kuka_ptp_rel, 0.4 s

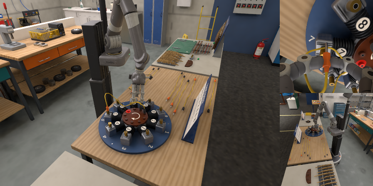R joints 47 27 1 128 -28 35 33, 307 -316 970, -15 -7 -99, 34 -94 1, 8, tips 0 -16 157, 30 99 175, 0 15 160, -30 98 175. Torso joints 869. Base. Camera 526 -1292 1644, -16 82 -56, 98 18 0

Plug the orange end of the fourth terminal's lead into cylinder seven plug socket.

PTP_REL {A1 -17.44, A2 -1.22, A3 -8.46, A4 3.94, A5 -23.27, A6 4.90, A7 7.50}
GRIP(0.0)
SET_thumb({thumb_x 0.0, thumb_y 0.5, thumb_z -1.0})
SET_index({index_x 0.0, index_y -1.6, index_z 0.8})
SET_middle({middle_x 0.0, middle_y -1.5, middle_z -2.0})
SET_ring({ring_x 0.0, ring_y -0.7, ring_z 1.0})
